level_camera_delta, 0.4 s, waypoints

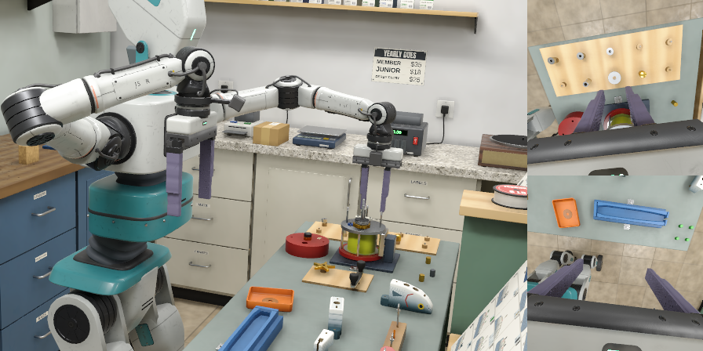R -119 383 1359, 0 100 0, -33 0 -94, 128. L 332 544 1973, -1 100 0, 95 0 -31, 43. Base. Camera 654, 1 23 97, 100 -5 0

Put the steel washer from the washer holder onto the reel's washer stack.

R500500500 L504562513500500499500 B500500500
